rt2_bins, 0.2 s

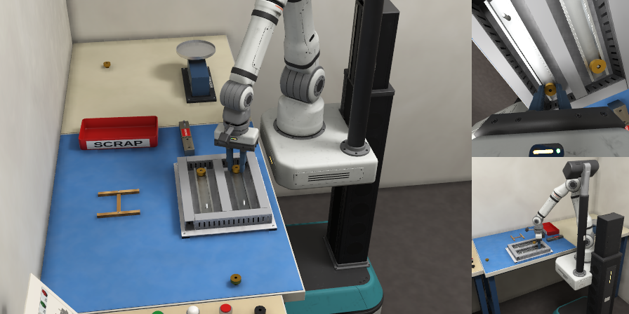R 302 264 894, 0 0 -100, 91 -41 0, 23. Base. Camera 529 1731 1959, -12 -81 -57, -99 15 0

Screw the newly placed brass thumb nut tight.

0 128 128 128 127 128 45 255 128 128 128
